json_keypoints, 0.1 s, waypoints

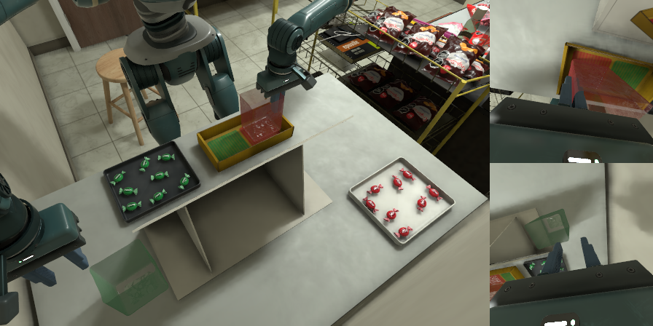R 564 -471 199, 0 -1 -100, -6 -100 1, 36. L 383 93 83, 0 1 -100, -7 -100 -1, 2. Base. Camera 824 -334 652, -48 35 -81, 58 82 1
{"right": {"points": [563.1, -470.1, 318.8, 565.3, -442.9, 198.7, 562.0, -498.8, 199.0]}, "left": {"points": [383.8, 91.5, 203.1, 382.5, 81.9, 83.0, 384.0, 103.5, 83.2]}, "base": [0.0, 0.0, 0.000]}

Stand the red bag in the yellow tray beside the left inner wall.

{"right": {"points": [561.8, -470.1, 319.3, 564.5, -442.6, 199.2, 561.0, -498.4, 199.4]}, "left": {"points": [383.8, 92.3, 188.8, 381.2, 69.0, 68.7, 385.2, 116.5, 68.9]}, "base": [0.4, -0.2, 0.000]}
